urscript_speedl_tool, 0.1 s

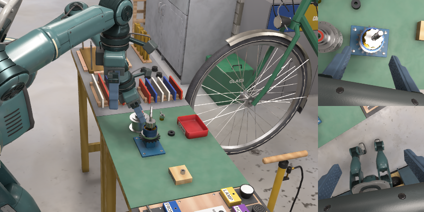R -77 487 858, 0 100 0, 5 0 -100, 110. L -15 756 1186, 40 91 8, 21 -1 -98, 67. Base. Camera 904, 3 52 85, 100 -7 0

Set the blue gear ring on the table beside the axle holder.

speedl(in_tool([0.000, 0.000, 0.000, 0.00, 0.00, 0.00]), a=5) # right
rq_move(0) # right
speedl(in_tool([0.067, 0.007, 0.051, 0.00, 0.00, 0.00]), a=5) # left
rq_move(100) # left
set_base([0.000, 0.000, 0.00])
